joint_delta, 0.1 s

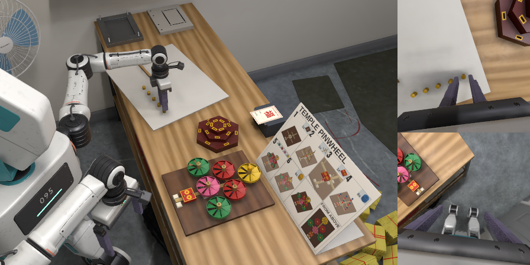R joints 121 7 -87 86 -60 98 -98, 372 32 236, 0 0 -100, 0 -100 0, 128. L joints 84 129 -84 93 94 -91 11, 105 686 51, 0 0 -100, 73 -68 0, 31. Torso joints 258. Base. Camera 782 -337 1160, -31 62 -73, 90 44 0

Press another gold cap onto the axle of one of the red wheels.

L501500493501499506500500 B500500500
